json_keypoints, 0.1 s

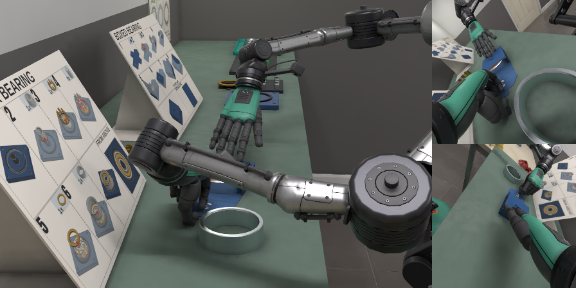R 497 -11 23, 0 -4 -100, -2 100 -4, 30, tips 56 104 74, 27 143 97, 4 154 101, -18 145 97, -40 123 85. L 498 272 -3, 0 -16 -99, -6 99 -16, 8, tips 17 -31 105, 18 -64 108, 6 -44 74, -10 -40 66, -21 -39 60. Base. Camera 161 1061 426, 34 -88 -32, -93 -36 -1
{"right": {"points": [496.4, -5.9, 143.0, 497.2, -35.9, 24.1, 496.3, 13.8, 22.0], "thumb": [55.7, 104.0, 74.3], "index": [27.1, 143.4, 96.9], "middle": [3.8, 153.9, 101.1], "ring": [-18.1, 145.2, 97.2], "little": [-39.8, 123.1, 85.4]}, "left": {"points": [497.8, 291.7, 115.6, 497.5, 285.7, -5.0, 499.0, 258.5, -0.5], "thumb": [17.1, -30.9, 105.4], "index": [18.0, -63.6, 108.0], "middle": [6.2, -43.6, 74.4], "ring": [-9.9, -40.2, 66.0], "little": [-21.2, -39.1, 59.9]}, "base": [0.0, 0.0, 0.000]}

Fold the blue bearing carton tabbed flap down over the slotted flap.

{"right": {"points": [498.3, -1.9, 135.2, 497.9, -29.9, 17.2, 497.3, 5.0, 14.2], "thumb": [55.5, 103.8, 74.0], "middle": [2.8, 144.1, 111.1], "ring": [-18.1, 145.1, 97.5], "little": [-39.8, 123.2, 85.5]}, "left": {"points": [500.0, 286.4, 112.7, 498.9, 281.2, -8.2, 500.6, 250.9, -3.0], "thumb": [17.2, -27.9, 108.1], "index": [17.9, -63.7, 108.0], "middle": [6.3, -43.7, 74.7], "ring": [-9.9, -40.2, 66.7], "little": [-20.9, -39.1, 60.0]}}
